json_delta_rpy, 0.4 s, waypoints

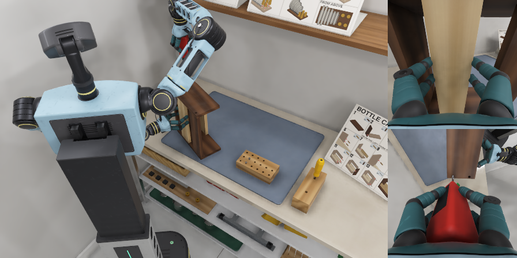R 506 -318 482, 2 -1 -100, -49 87 -2, 20, tips 19 -18 130, 19 18 129, -19 16 129, -19 -16 130. L 386 -276 190, 46 -89 0, -89 -46 0, 62, tips 19 39 131, 19 -40 131, -19 -40 131, -19 39 131. Base. Camera -820 -357 1291, 71 2 -71, -5 -100 -8

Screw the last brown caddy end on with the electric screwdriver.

{"right": {"position": {"x": 0.6, "y": 0.7, "z": -3.4}, "grip": 0.05, "thumb": {"thumb_x": -1.5, "thumb_y": 30.8, "thumb_z": -16.5}, "index": {"index_x": 3.0, "index_y": -46.0, "index_z": -39.0}, "middle": {"middle_x": 4.0, "middle_y": -43.0, "middle_z": -33.0}, "ring": {"ring_x": 4.0, "ring_y": 43.1, "ring_z": -31.1}}, "left": {"position": {"x": 0.2, "y": 1.0, "z": -0.2}, "rotation": {"roll": -0.1, "pitch": 0.0, "yaw": -0.3}, "grip": 0.43, "thumb": {"thumb_x": -0.2, "thumb_y": -39.0, "thumb_z": -13.4}, "index": {"index_x": 0.0, "index_y": 57.5, "index_z": -27.8}, "middle": {"middle_x": 0.0, "middle_y": 57.4, "middle_z": -26.9}, "ring": {"ring_x": 0.0, "ring_y": -56.0, "ring_z": -27.7}}, "base": {"forward": 0.0, "left": -0.1, "turn_left": 0.0}}
